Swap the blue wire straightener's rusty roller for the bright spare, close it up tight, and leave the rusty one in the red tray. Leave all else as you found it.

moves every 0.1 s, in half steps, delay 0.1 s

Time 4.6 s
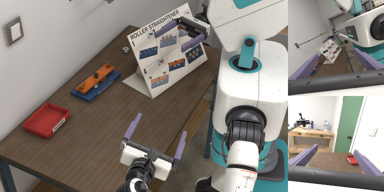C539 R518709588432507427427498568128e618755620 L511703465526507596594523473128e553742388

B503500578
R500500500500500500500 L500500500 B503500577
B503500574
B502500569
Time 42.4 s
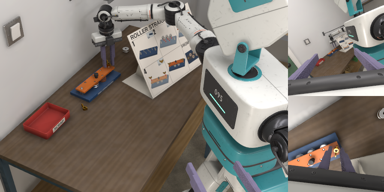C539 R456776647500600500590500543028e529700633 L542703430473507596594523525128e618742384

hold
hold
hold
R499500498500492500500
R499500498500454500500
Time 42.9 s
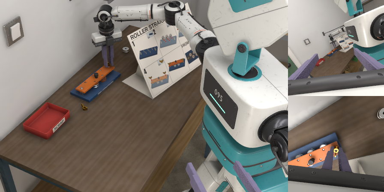C539 R456776647500600500590500543016e529700633 L542703430473507596594523525128e618742384

R499500498500414500500
R499500498500396500500
R499500498498394501500
R499500498498392501500
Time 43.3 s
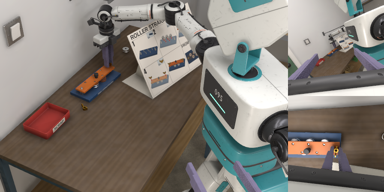C539 R456776647500600500556500583016e529700633 L542703430473507596594523525128e618742384

R499500498500392500500
R498498497500392500500
R498498497500392500500
R498498497498392501500
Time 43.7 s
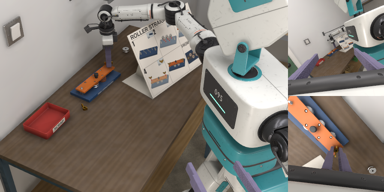C539 R456776647500600500478500598016e530700633 L542703430473507596594523525128e618742384

R498498497497390500500
R498498497499390498500
R499498496500392500500
R499498496498392501500
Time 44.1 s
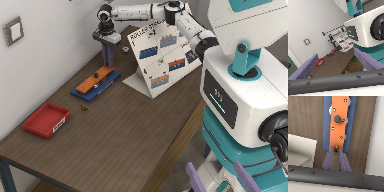C539 R456775647500600501409500542016e529700633 L542703430473507596594523525128e618742384

R499498496497400500500
R499496496499438498500
R499494496500478500500
R499494496
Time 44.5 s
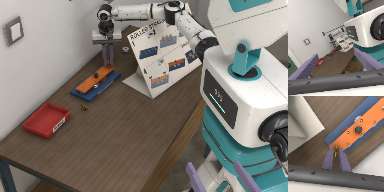C539 R456775647500600500401500486016e529700633 L542703430473507596594523525128e618742384

hold
R501498502
hold
hold
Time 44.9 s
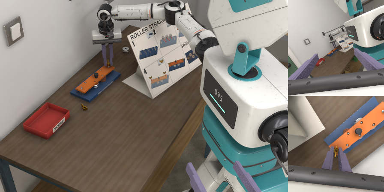C539 R456774647500600500401500485016e530700633 L542703430473507596594523525128e618742384

hold
R502496483500520500500
R504490466500544500500
R506492449500566500500
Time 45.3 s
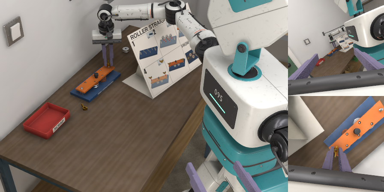C539 R456774644500600500400500495016e530699633 L542703430473507596594523525128e618742384

R507498438499582498500
R506500434499588498500e505504503
R507500431500590500500
R507500431498590501500
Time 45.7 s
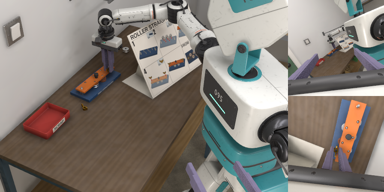C539 R457773631500600501415500553016e532699634 L542703430473507596594523525128e618742384

R507500431498590501500
R507500431497590500500
R507500431499590498500
R507500431499590498500
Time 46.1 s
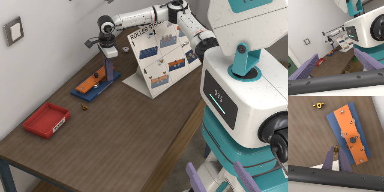C539 R459773616500600500467500595016e532699634 L542703430473507596594523525128e618743384

R505500432500592500500
R506504437500592500500
R506512444500586500500
R505536458500560500500
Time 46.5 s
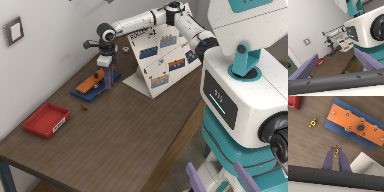C539 R460774602500600500534500594016e529701633 L542703430473507596594523525128e618743384

R502558470497532500500
R500560484
R500550497500504500500
R500532500
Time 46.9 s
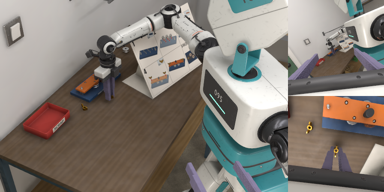C539 R461785596500600499554500584016e526703632 L542703430473507596594523525128e618743384

R500518500
R500508500
R500504500500500500514
hold
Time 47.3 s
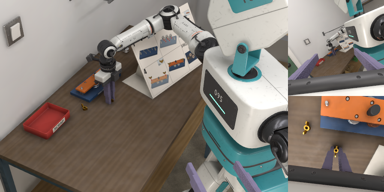C539 R461789596500600500554500584016e525704631 L542703430473507596594523525128e618743384

hold
hold
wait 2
R500496500 L500496500
R500482500e501480502 L500482500e500482500
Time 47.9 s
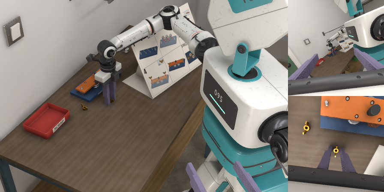C539 R461789596500600500554500584030e525704631 L542703430473507596594523525128e618743384

R500464500e501462502 L500466500e500464500
R500454500e501456502 L500454500e499454498
R500452500e503458500 L500452500e498454497
R500454500e503458500 L500454500e499456498
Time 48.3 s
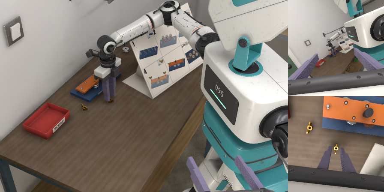C539 R461782596500600500554500584030e525698631 L542696430473507596594523525128e618736384

R500464500e500460500 L500464500e502462503
R500482500e500470500 L500482500e502476506
hold
hold
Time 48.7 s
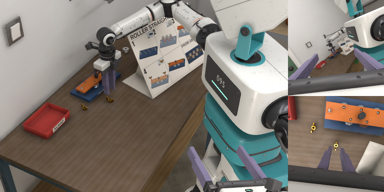C539 R461774596500600500554500584030e525690631 L542688430473507596594523525128e618728384

hold
hold
R501492502503500510500 L500498500
R501484502508500519500
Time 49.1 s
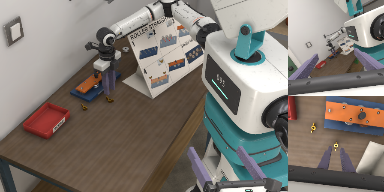C539 R461774596500600500554500584030e525690631 L542688430473507596594523525128e618728384

R501478502511500527500
R497476502513500533503
R486476521512500531500
R472480545511500524506
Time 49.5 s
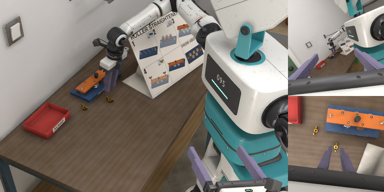C539 R460770597481598508554504584030e532684634 L542688430473507596594523525128e618728384

R455486572512500516500
R446492589513500510508
R446494589512502508500
R451494580511502507500
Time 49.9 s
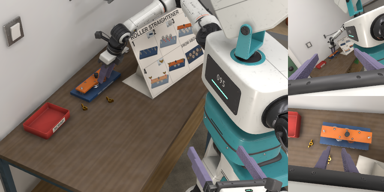C539 R452767611468593517553503585039e535681635 L542688430473507596594523525128e618728384

R462494561508500507500
R475496543507500505500
R487498523
hold
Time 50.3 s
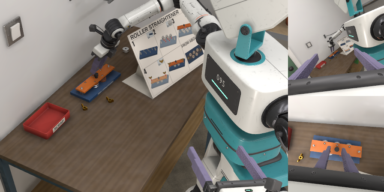C539 R443766625464591523554500584039e535681635 L542688430473507596594523525128e618728384

hold
hold
R501522502500500500497
R500544500
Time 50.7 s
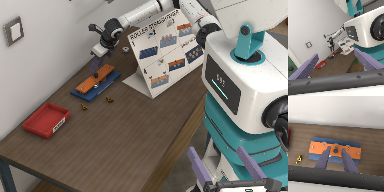C539 R443766626464590523554500584039e534682635 L542688430473507596594523525128e618728384

R500548500500498500500
R500538500
R500522500500500500496
hold
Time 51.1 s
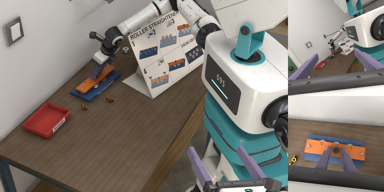C539 R443775626464590523553500585032e532684634 L542688430473507596594523525128e618728384

R500500500
R502500499500500500468
hold
hold
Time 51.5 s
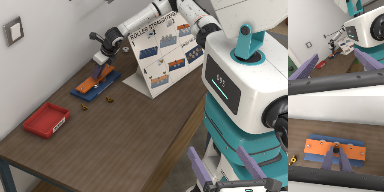C539 R443776626464590523553500584019e532684634 L542688430473507596594523525128e618728384

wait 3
R499476496
R499456486
R502460448
R502482406
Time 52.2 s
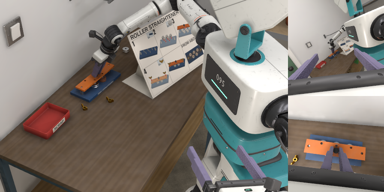C539 R443772625465590524554499584019e532683634 L542688430473507596594523525128e618728384

R504494395
R501496392
R504498392
R504498392
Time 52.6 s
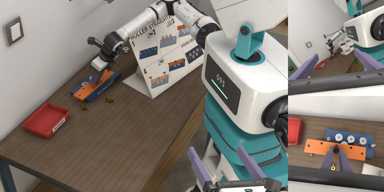C539 R444769603464590523554500584019e526689632 L542688430473507596594523525128e618728384

R504500392
R504498392e441540458
R504498392
R504498392
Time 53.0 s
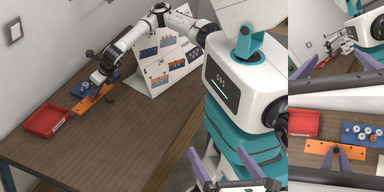C539 R445769580464590523554500584019e514699624 L542688430473507596594523525128e618728384

R507502393
R503508398
R502534422
R503560452498498501500
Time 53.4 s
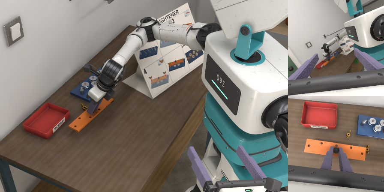C539 R445770557464590523554500584019e501709609 L542688430473507596594523525128e618728384

R503562478
R501550494
R502532499
R501520502
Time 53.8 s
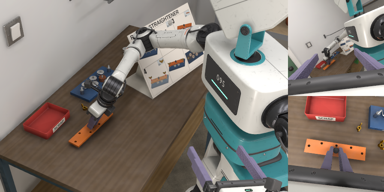C539 R445782550464590522553500585019e499715604 L542688430473507596594523525128e618728384

R500508500
R500504500502500499513
hold
hold
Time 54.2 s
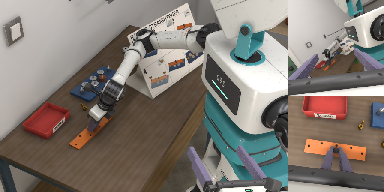C539 R445785550464590522553500585019e499716604 L542688430473507596594523525128e618728384

hold
hold
hold
hold
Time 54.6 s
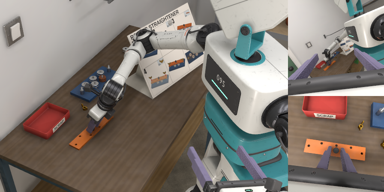C539 R445785550464590523553500585032e499716603 L542688430473507596594523525128e618728384

hold
R500476500
R500452503
R501436517
R503436539498500497503
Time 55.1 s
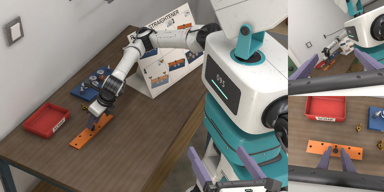C539 R445778551464590523553500585032e499714604 L542688429473507596594523525128e618728384

R504458566495500494500
R504484589495500491505
R504500599495500491500
R505502600495502491507
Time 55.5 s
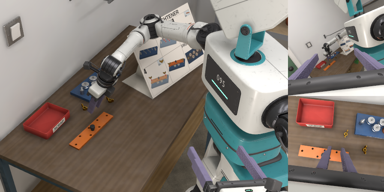C539 R446771566468593520553500585037e505706615 L542688430473507596594523525128e618728384

R505502600495502491500
R504500599494500492500
R504500599494500492500
R505500600495500491504
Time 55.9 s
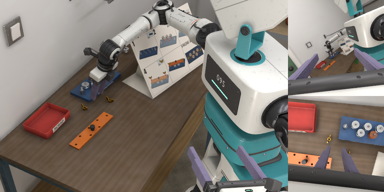C539 R448771588474595516553500585040e518696627 L542688430473507596594523525128e618728384

R506500597495500491500
R506500597495500491500
R504502599495500491500
R505502596494500492503
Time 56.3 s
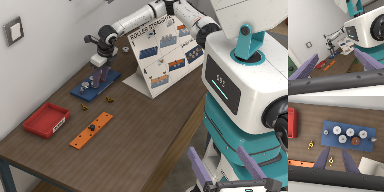C539 R449771610481597512553500585044e527688632 L542688430473507596594523525128e618728384

R506500582495500494500
R504500566498500494500
R502500547499500496500
R501500530
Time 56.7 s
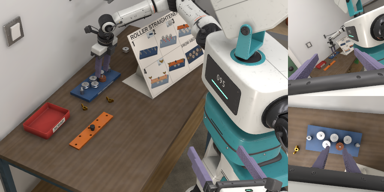C539 R450771627486599509553500585047e530685633 L542688430473507596594523525128e618728384

R500500516
hold
R500500500
hold
R500504500
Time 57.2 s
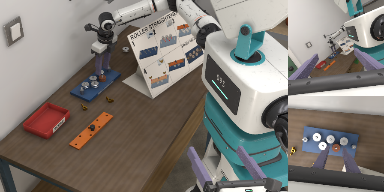C539 R450771629486599509553500585047e531684634 L542688430473507596594523525128e618728384

R500526500499500498500
R500550500499500498495
R500556500
R502546499
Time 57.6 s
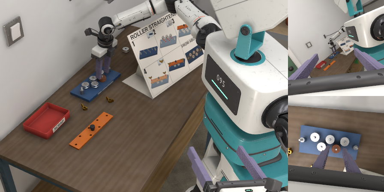C539 R450779629487599508553500585047e529686633 L542688430473507596594523525128e618728384

R501526502
R500510500
hold
hold
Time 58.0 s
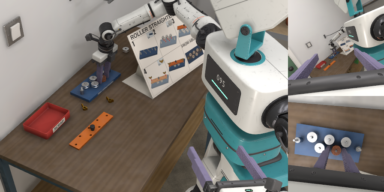C539 R450784629487599508553500585042e528688632 L542688430473507596594523525128e618728384

R500500500500500500460
R500500500500500500460
R499500498500500500490
R499500498500500500490
R499500498500500500490
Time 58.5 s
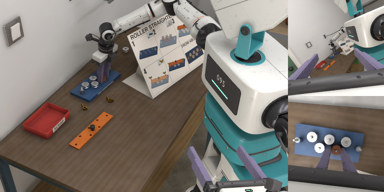C539 R450784629487599508553500585034e528688632 L542688430473507596594523525128e618728384

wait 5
R499474498
R496448495
R482440474500494500500
R461450447498488501500
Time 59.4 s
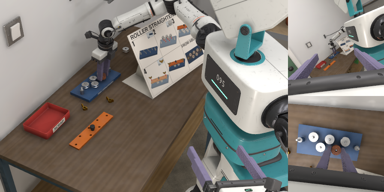C539 R450779629487599509553499585034e529687633 L542688430473507596594523525128e618728384

R448472429500484500500
R440490418500480500500
R436500413500478500500e436542461
R436500413501478502500
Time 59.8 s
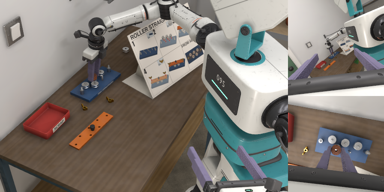C539 R439772615486599507543500590034e521694629 L542688430473507596594523525128e618728384

R435498411501480502500
R438502412501480502500
R438502412500478503500
R438502412498478501500
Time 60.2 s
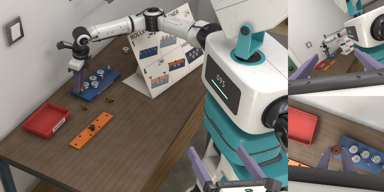C539 R425772595485599505528500596034e506701617 L542688430473507596594523525128e618728384

R436502413500480500500
R439502413501480502500
R445500424501482502500
R456498438500484503500
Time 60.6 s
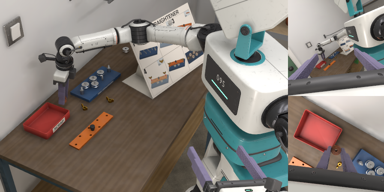C539 R412773576485599502512500599034e493705600 L542688430473507596594523525128e618728384

R468500456500490503500
R478500472500494503500
R489500486500496500500
hold
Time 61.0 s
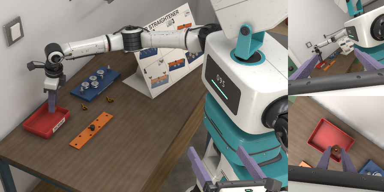C539 R404773566484599501504500600034e487705588 L542688430473507596594523525128e618728384

hold
hold
hold
R499514498
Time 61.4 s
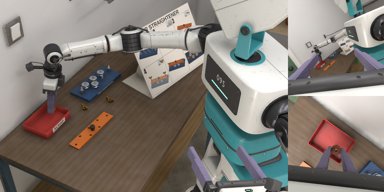C539 R404773565485599501503500600034e486705587 L542688430473507596594523525128e618728384

R499532498
R499544498
R500544500
R502538499
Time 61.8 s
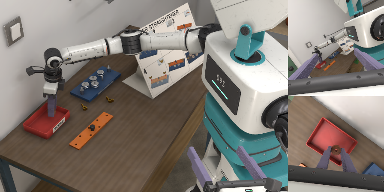C539 R403779565485599501503500600034e486707585 L542688430473507596594523525128e618728384

R499528498
R500522500
R500514500
R500508500
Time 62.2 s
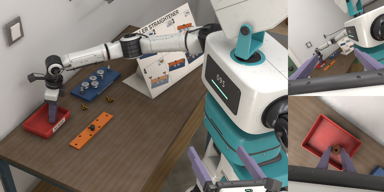C539 R403786565485599501503500600034e486709583 L542688430473507596594523525128e618728384

R500504500500500500515
hold
hold
hold
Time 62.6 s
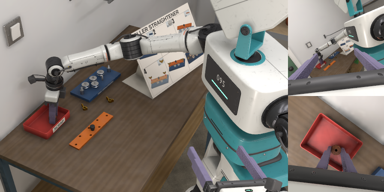C539 R404787565485599501503500600034e486710582 L542688430473507596594523525128e618728384

hold
hold
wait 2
R500472500
R502444503
